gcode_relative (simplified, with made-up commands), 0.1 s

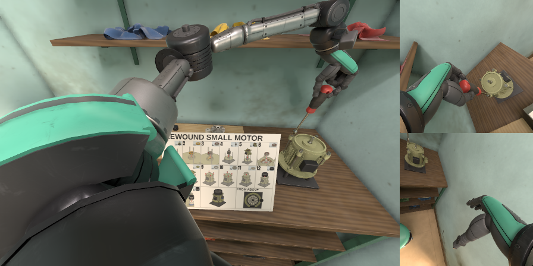R 259 -375 481, 0 0 -100, 99 14 0, 96, tips 15 -12 123, 21 106 124, 4 106 125, -13 107 122, -28 104 102. L 619 221 390, 8 13 -99, -74 67 2, 14, tips 17 -26 124, 15 -66 125, 7 -45 63, -10 -43 56, -22 -42 51. Base. Head 57 39. Camera 50 72 585, 42 65 -63, 84 -55 -1

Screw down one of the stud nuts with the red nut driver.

T2 G91 G1 X-0.1 Y-0.1 Z0.3 A0.5 B1.1 C-6.3 S0.0
